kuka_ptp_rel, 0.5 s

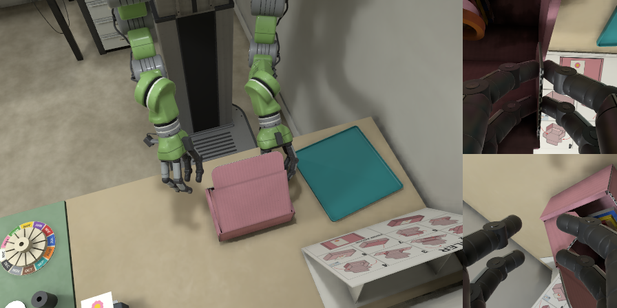R joints -1 -23 61 98 140 126 -2, 528 -177 977, 57 7 -82, -65 66 -39, 29, tips 19 -23 146, 18 23 147, -18 23 146, -18 -23 147. L joints -23 -10 25 111 131 99 80, 557 85 916, 73 4 -68, -5 100 1, 0, tips 19 6 146, 18 -7 146, -18 -7 146, -18 6 146. Torso joints 673. Base. Camera 924 -189 1826, -46 15 -88, 30 95 1

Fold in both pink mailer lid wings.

R: PTP_REL {A1 -9.62, A2 3.13, A3 13.83, A4 -18.26, A5 -13.97, A6 9.15, A7 -36.26}
R: GRIP(29.6)
L: PTP_REL {A1 -0.06, A2 -0.11, A3 0.05, A4 0.14, A5 -0.09, A6 0.07, A7 -0.01}
